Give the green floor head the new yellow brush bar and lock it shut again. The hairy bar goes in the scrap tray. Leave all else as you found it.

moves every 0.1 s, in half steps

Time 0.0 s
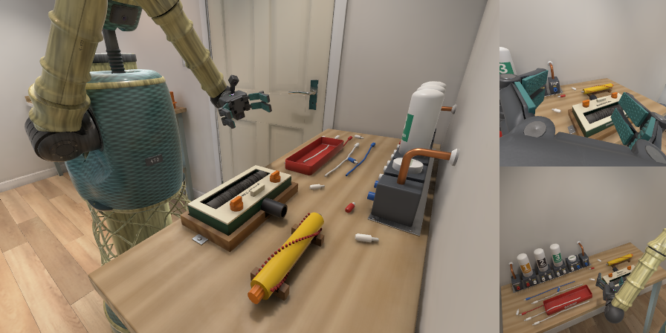C525 R501536423546507412413525457112e427443406

R500500500500500500460
R498500493504502499460
R496502484511502499460
R491502469519504497470
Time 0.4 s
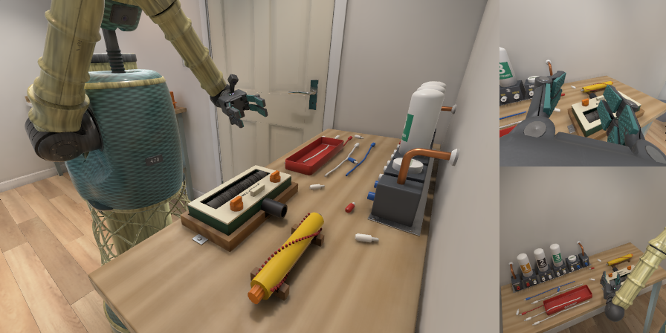C525 R501536422545510411413527459068e426443403

R488502456528508495500
R486502447534510494500e455492423
R484504447537510493500e439482439
R484502449537510493500e439490429
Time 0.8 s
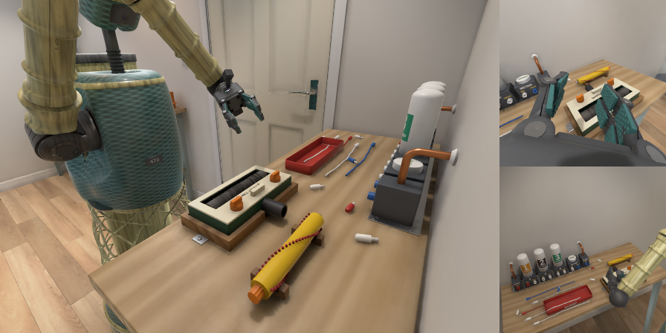C525 R497537410540532414412541475060e418442389

R484502449537510493500
R485506445539510493500
R485504445536508495500
R484502449536508495500
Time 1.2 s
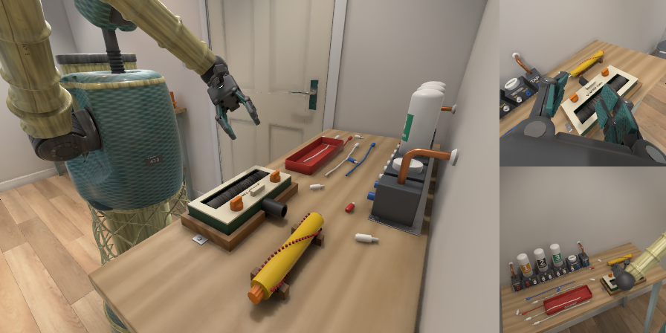C525 R494538398536553423413549493060e406445367

R486502449537510493500
R486504447537510493500
R486502447536510495500
R486502447536510495500
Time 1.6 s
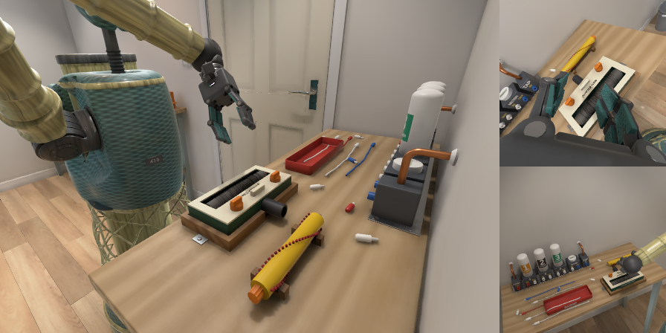C525 R491538387533571438416552514060e393453347

R486502447537510493500
R484504449537510493500
R484502449537508493500
R486502449537508493500
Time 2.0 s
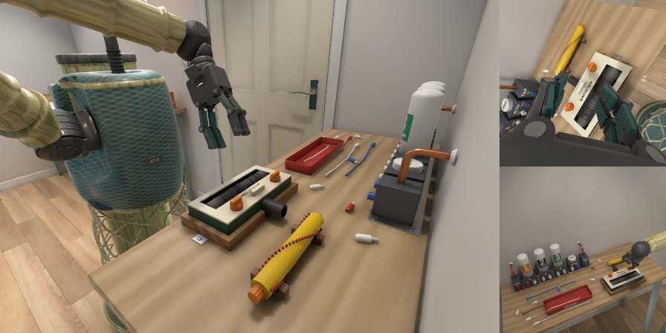C525 R488539376534584457420550534060e378464330

R486502447536510495500
R488502450534510494500e436562443
R488502456533508494500e441562448
R489502462526508494500
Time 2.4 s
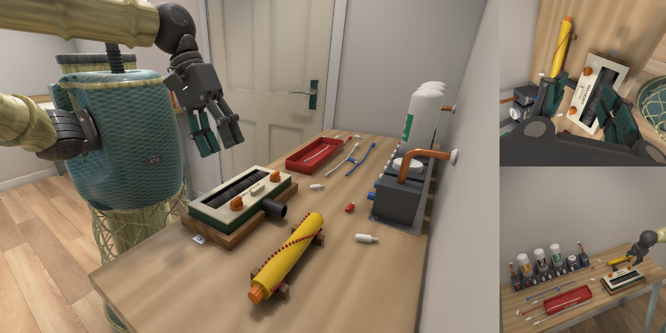C525 R486539365535591477425542551060e364477317

R493500471519506497500
R497500487511502499500
R499498496504500499500
hold
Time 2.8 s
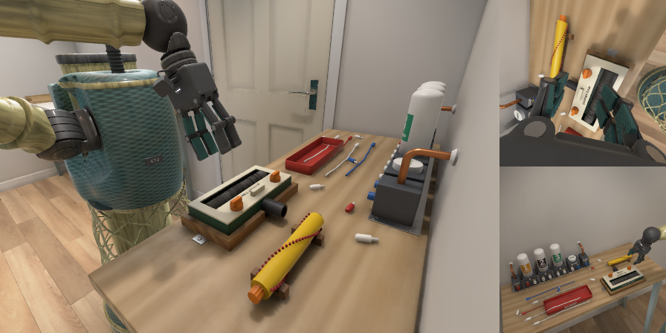C525 R485539362536592483427539555060e358482314

hold
R502500500
hold
hold
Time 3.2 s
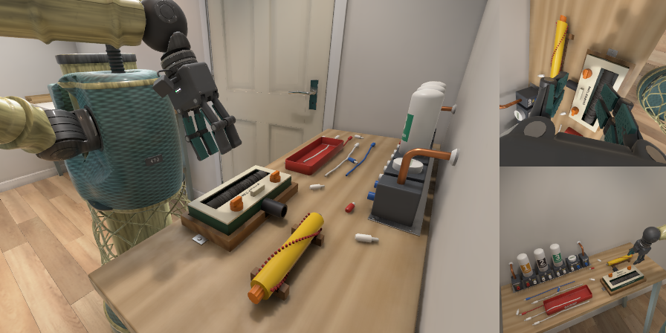C525 R485539362536592483427539555060e358482314

R500502500500500500474
R504510499502500507500
R512522495507500514500
R521540489511500523500
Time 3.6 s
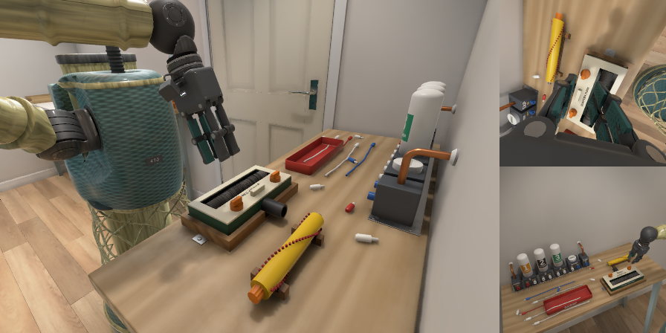C525 R486543361530595486424532557034e361482313

R525554482515500531500
R528560480516500533500e570530493
R527560482515502531500e570534493
R520556486512500526500
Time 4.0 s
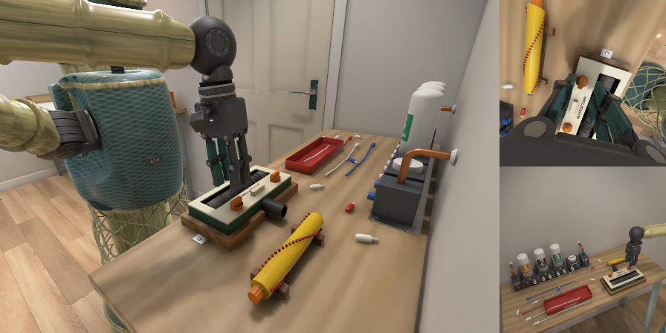C525 R492556357507600497420507559034e375488312

R515552491508500518500
R507544496504500509500
R502534499
R500516500500500500500
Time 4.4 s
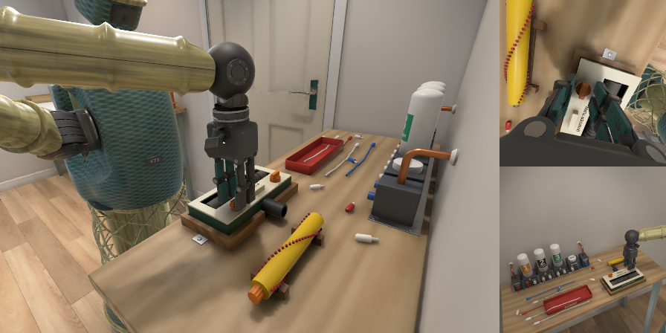C525 R493564356500600500419500559034e382492312

R500506500
hold
R500500500500500500466
hold
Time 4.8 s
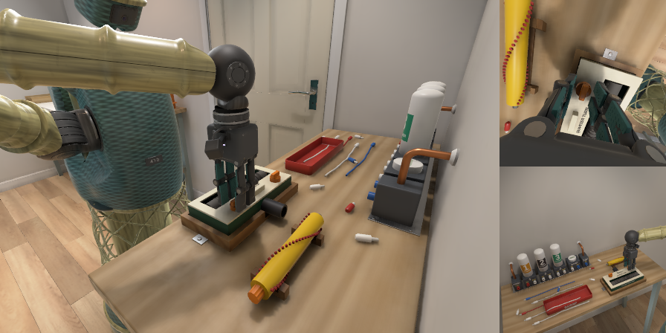C525 R493565356500600500419500559029e382492311

hold
hold
hold
hold
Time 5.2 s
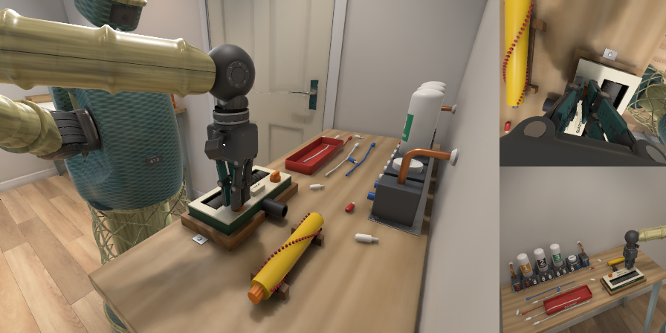C525 R493565356500600500419500559009e382492311

hold
hold
R500500502500474500500
R500498502500444500500e502522490
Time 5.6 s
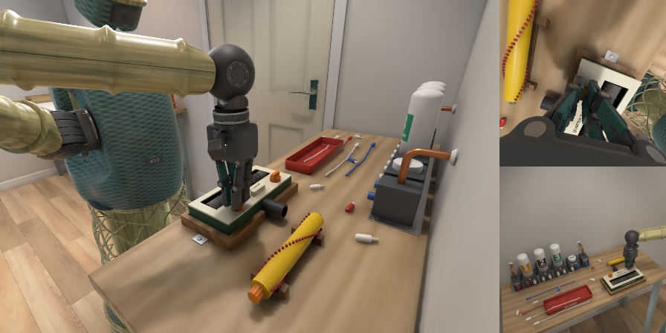C525 R493565356500600500412500548009e382493311

R500498502500416500500
R502498500500400500500
R502498500500394500500e506536485
R500498500500392500500
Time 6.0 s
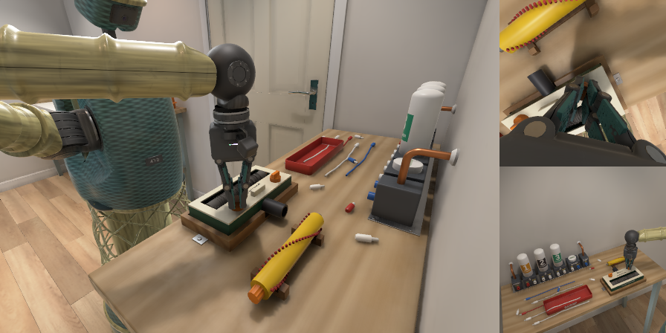C525 R493564356500600500401500487009e383500308

R500498500500392500500
R500498502500392500500e505532489
R500498502500392500500
R500498500500400500500
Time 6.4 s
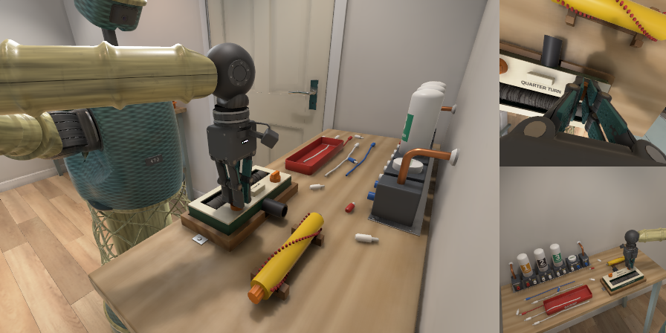C525 R493564356500600500440500420009e384506306

R500498500500436500500
R500498500500476500500
R500500500
hold
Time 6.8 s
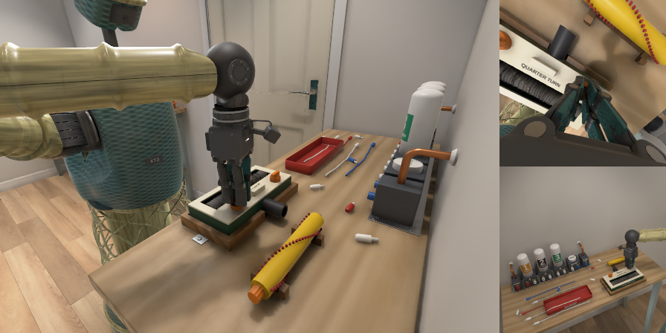C525 R493564356500600500465500406009e384508305

R500498500
R501488502
R507478504e509494504
R533470515e536490513
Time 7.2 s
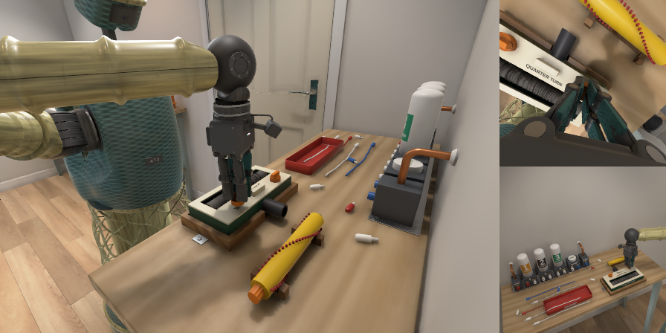C525 R495561357500600500465500406009e384507306

R564472524e564486524
R584484533e584486533
R594494538e592492537
R596500538e591498539
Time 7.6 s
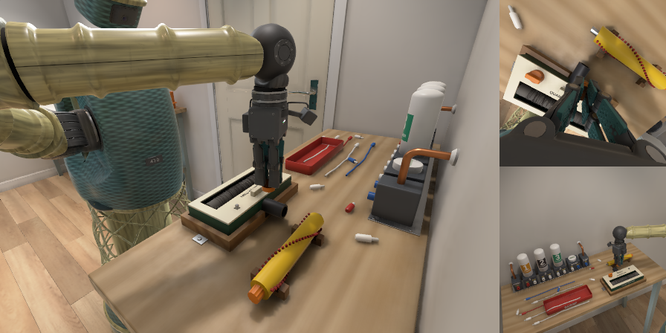C525 R513558364499600501465500406009e401504312

R594510536e589504541
R581538533
R564564524
R540576514
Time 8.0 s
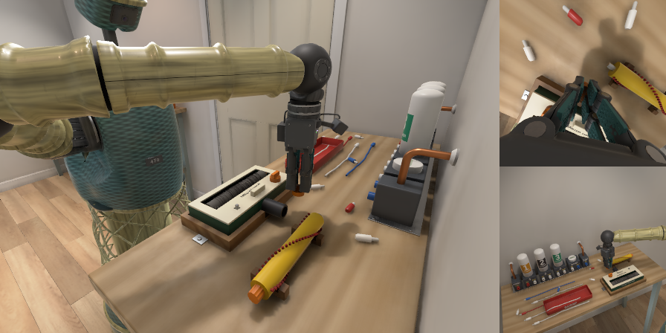C525 R528567370499600500465500406009e418507320

R519574507
R505554503
R500534502
R500516500
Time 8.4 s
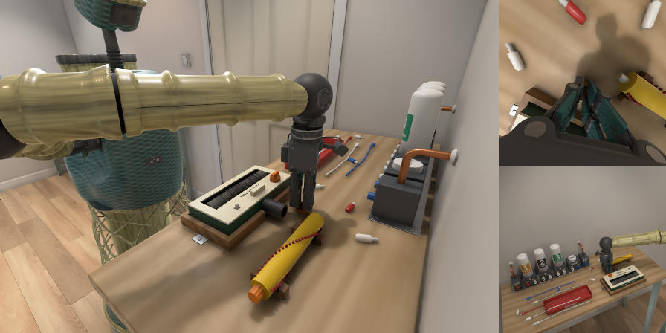C525 R530577371500600500465500406009e420513320

R500506500500500500525
hold
hold
hold
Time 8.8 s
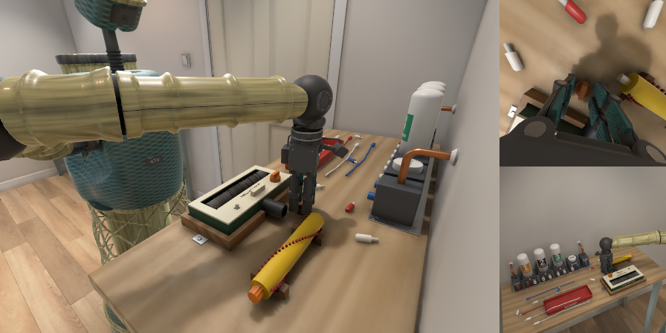C525 R530578371500600500465500406034e421513320

hold
hold
R500492500500494500500
R500484502500486500500
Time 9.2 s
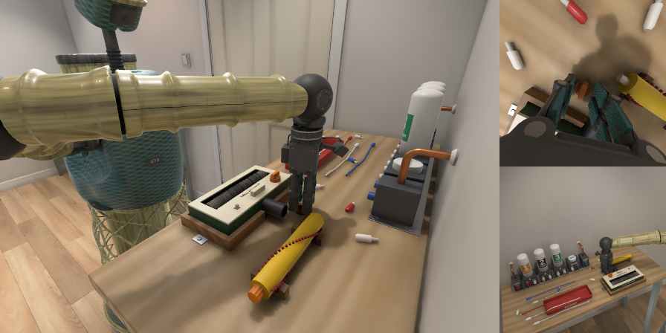C525 R530577371500600500468500405034e421513320

R498472501500476500500
R497462503500468500500e498496500
R497458503500466500500
R497460505500464500500
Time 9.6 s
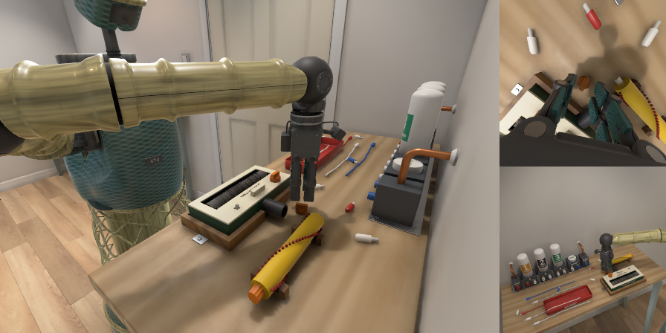C525 R529570371500600500487500401034e420512320

R494460507500464500500
R492462508500464500500
R491466512500464500500
R488472514500466500500
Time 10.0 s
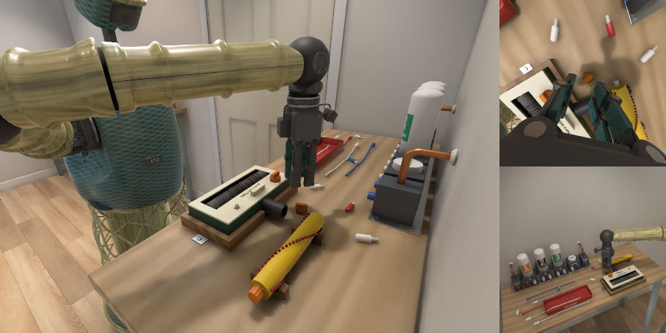C525 R528562373500600500515500401034e419509320

R485478517500466500500
R481482520500464500500
R478488523500464500500
R477492527500464502500e497508495
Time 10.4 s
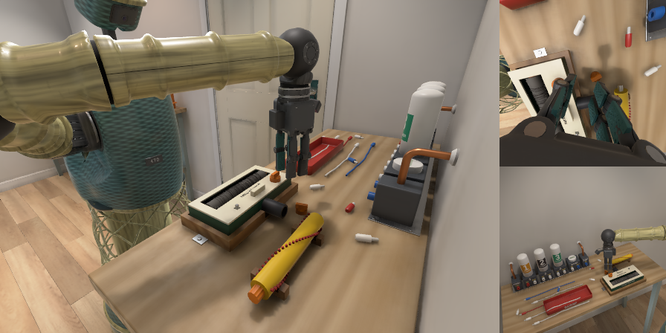C525 R523558378500600500543500410034e418508319

R476498531500464502500
R474504531500464500500
R474510529500464500500
R477514525500466500500
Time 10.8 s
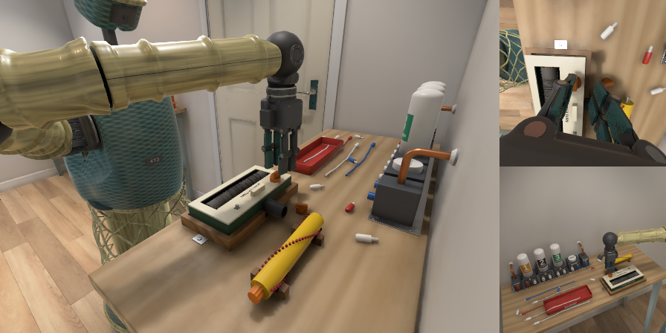C525 R518559384500600500566500425034e417510318

R484522521500466500500
R488526514500470502500
R494522507500478502500
R500516502500486500500
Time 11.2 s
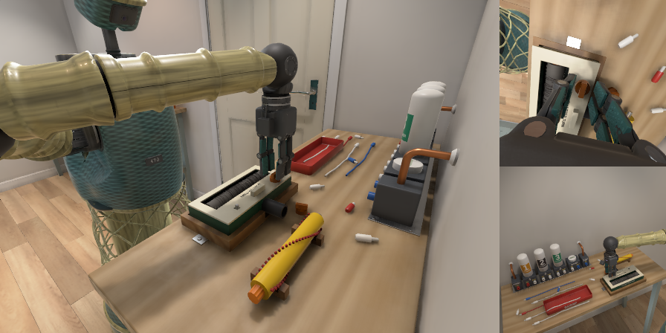C525 R516564387500600500579500439034e417513317

R500508500500492500500
R500504500
hold
R500500500500500500466
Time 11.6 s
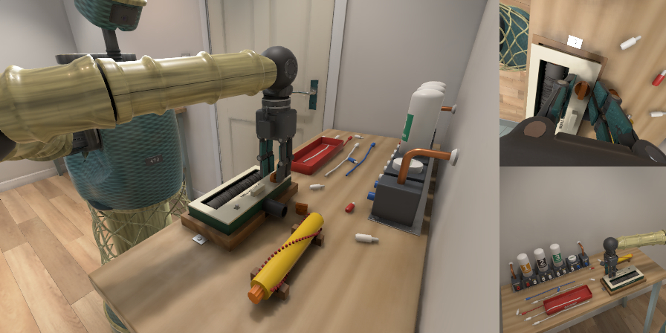C525 R516565387500600500581500441034e417514317

hold
hold
hold
hold
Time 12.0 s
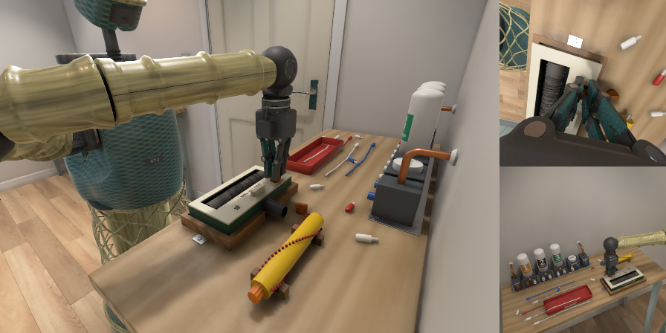C525 R515565386500600500581500441009e417514317

hold
hold
hold
R501498502500474500500
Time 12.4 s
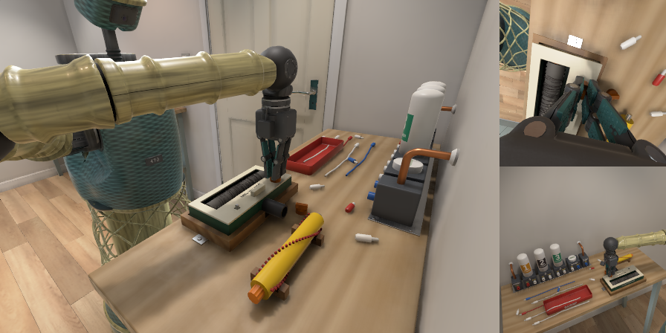C525 R515565386500600500581500441009e417514317

R502498500500444500500e505520497
R500498500500420500500
R500498500500406500500
R500498502500398500500
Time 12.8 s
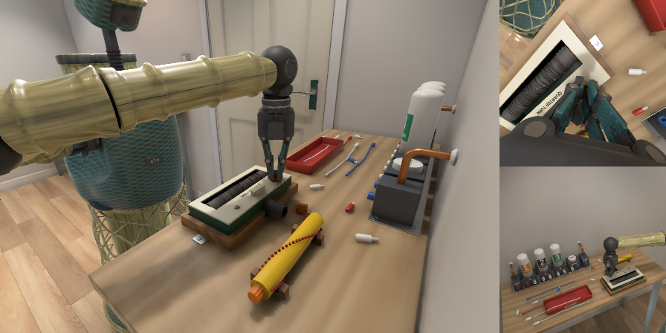C525 R516564386500600500600500501009e418518316

R500498502500396500500e505528495
R500498500500396500500
R500498500500398502500
R500498500500398502500e505524497
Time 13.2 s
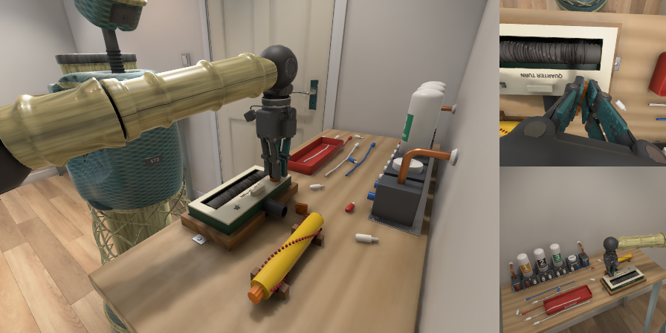C525 R516564386500600500572500570009e419523316

R498498500500398500500
R498498500500422500500
R500498500500464500500
hold
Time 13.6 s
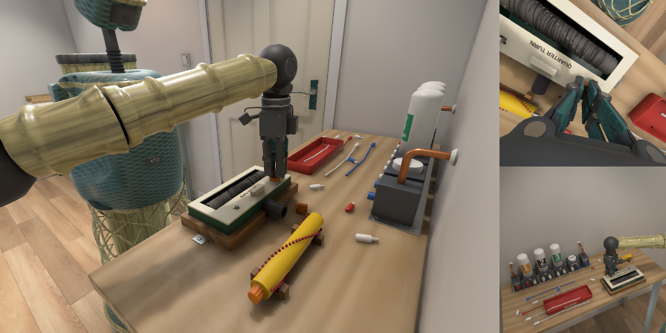C525 R516564386500600501535499594009e420526315

hold
R500490500
R506478501500504500500e500466508
R523472498500514500500e508444518
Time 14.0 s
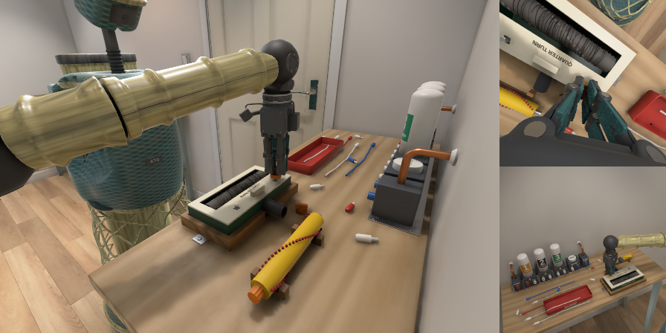C525 R516562386500600501536499593009e420523316

R545472495500524500500
R565482489500530500500
R574494485500534500500
R569510486498534500500
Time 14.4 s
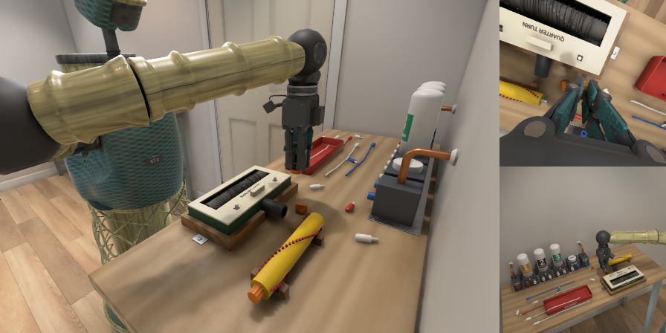C525 R530558384499600501557500582009e426517322

R558526490499534498500
R543546492499534498500
R531560493500534498500
R519566497500532498500
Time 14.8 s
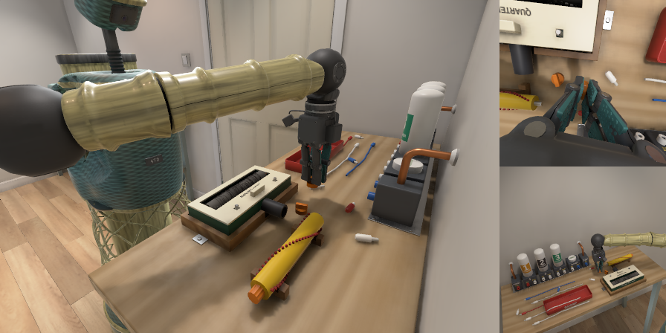C525 R539569382500600500576500565009e432520326

R511560499500526500500
R506546501500514500500
R502528500
R500516500
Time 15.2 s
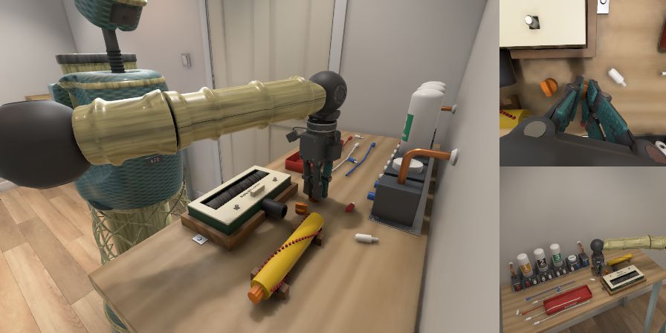C525 R540577382500600500581500558009e434524326

R500506500500500500525
hold
hold
hold
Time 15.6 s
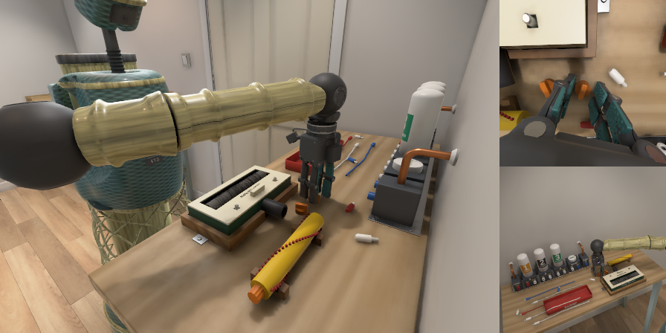C525 R540578382500600500581500558034e434524326

hold
hold
R498488500500508500500e500500500
R498474500500516500500
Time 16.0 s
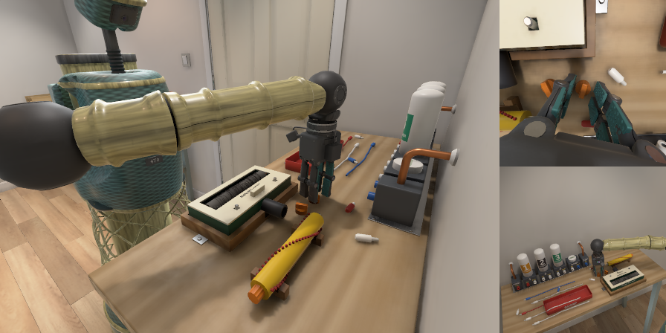C525 R540577382500600500582500557034e434524326

R496456501500526500500
R492442500498534500500
R484442496498538500500
R477450494500538500500
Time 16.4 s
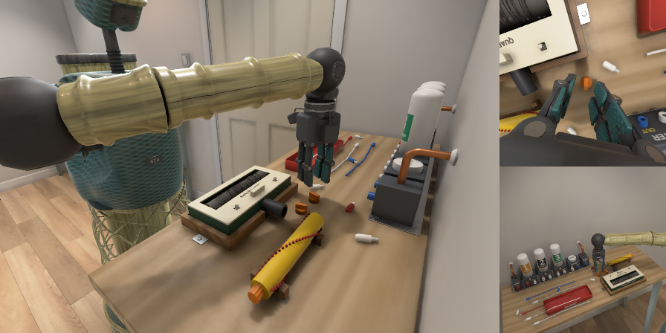C525 R538565381500600500595500533034e432518326

R471458491500538500500
R464466489500538500500
R453478488500538500500
R448488485502540500500e455492472
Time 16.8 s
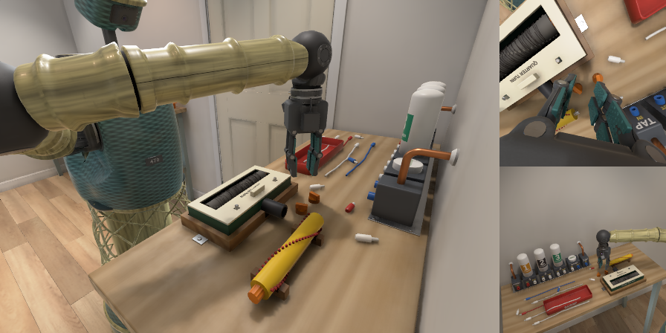C525 R529559379500600500600500504034e424512323

R442496483502540500500e450496469
R438500483500538500500e446492470
R438500483500538500500e445490472
R440500483500538502500e447492474
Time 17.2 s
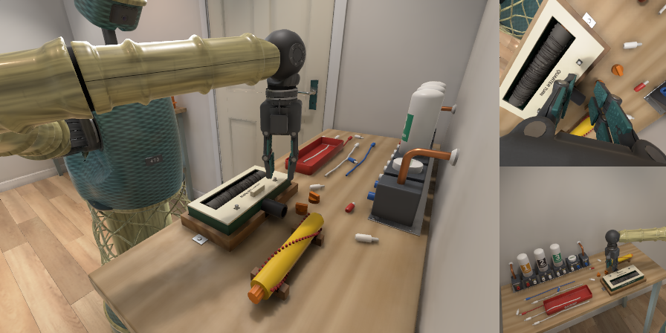C525 R516558375501600500597499475034e413510316

R442508483501538502500
R446516484501538502500
R458526487500536500500
R471532493500532500500
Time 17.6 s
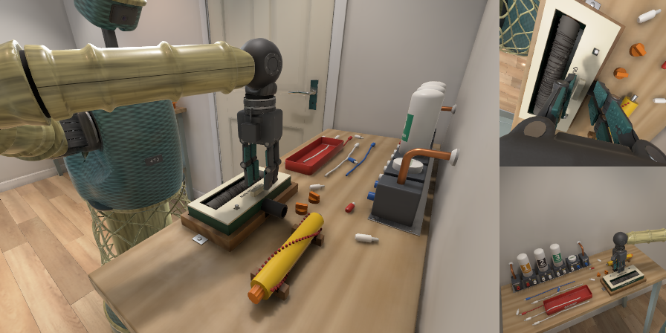C525 R506563372501600500586499450034e402510311

R484530496500524502500
R494524499500516502500
R500512500500508500500
R502504500
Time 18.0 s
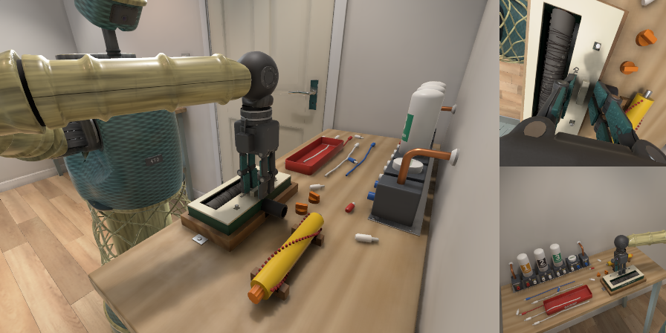C525 R504567371500600500581500441034e401511310

hold
R500500500500500500466
R500500500
hold
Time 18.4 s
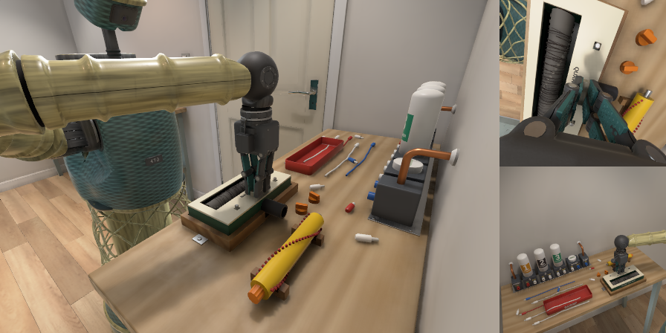C525 R504567371500600500581500441011e400511310

hold
hold
hold
R500488500
